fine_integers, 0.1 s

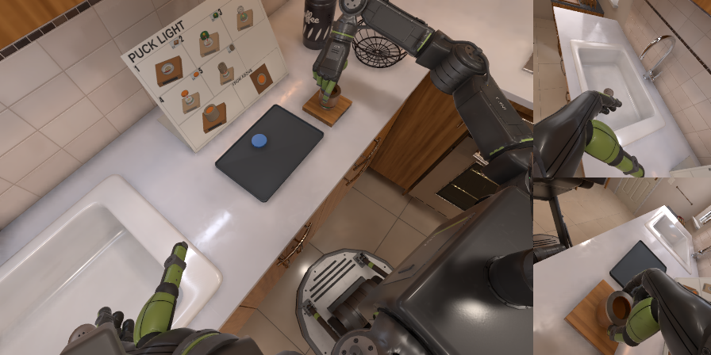R 541 -211 71, 0 1 -100, -39 92 1, 36, tips 14 12 124, 15 81 125, 7 45 63, -10 43 56, -22 42 51. L 305 375 350, 80 -19 -56, 0 -95 32, 96, tips 15 12 123, 21 -106 124, 4 -106 125, -13 -107 122, -28 -104 102. Base. Camera 183 267 684, 38 -24 -90, -62 -78 -5
54087,-21115,7074,6311,-30767,-127,3585,1402,1184,12410,1464,8063,12525,656,4474,6316,-1029,4306,5609,-2210,4207,5107,30516,37499,35028,25416,2015,12783,9600,1503,1198,12309,2112,-10564,12424,395,-10618,12530,-1256,-10691,12154,-2814,-10438,10221,0,0,0

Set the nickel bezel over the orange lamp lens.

54088,-21129,6483,6312,-30769,-128,2075,1469,3110,12226,1619,6294,12323,658,4476,6308,-1041,4335,5592,-2160,4169,5111,30506,37506,35028,25415,2012,12792,9600,1501,1195,12310,2112,-10563,12425,395,-10616,12531,-1257,-10692,12153,-2815,-10437,10222,-2,-3,-1
